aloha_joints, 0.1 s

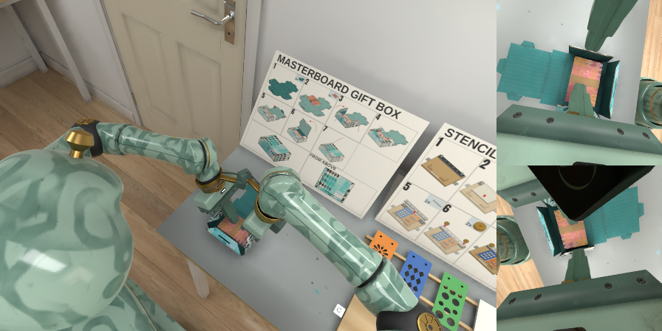R joints 93 30 -79 115 119 -109 29, 450 -58 75, 1 17 -98, 100 -1 1, 0. L joints 75 32 -71 115 102 -87 11, 451 11 30, -1 -51 -86, -100 0 1, 0. Torso joints 209. Base. Camera 176 -185 748, 49 30 -82, 59 -81 6
[1.316, 0.561, -1.235, 1.999, 1.777, -1.511, 0.193, 0.00, 1.627, 0.528, -1.371, 2.013, 2.081, -1.894, 0.510, 0.00, 0.209, 0.000, 0.000, 0.000]

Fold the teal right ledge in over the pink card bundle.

[1.311, 0.558, -1.239, 1.993, 1.770, -1.511, 0.190, 0.00, 1.628, 0.528, -1.372, 2.014, 2.079, -1.896, 0.509, 0.00, 0.208, 0.000, 0.000, 0.000]
